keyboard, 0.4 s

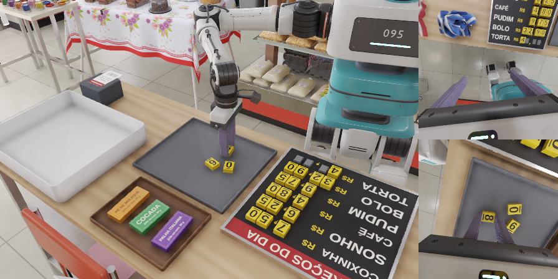R 26 703 858, 0 100 0, -43 0 -90, 35. L 576 415 748, 0 100 0, -93 0 36, 128. Base. Camera 1573, -3 61 79, 100 5 0

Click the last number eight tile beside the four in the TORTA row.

R> d1 r22 x10
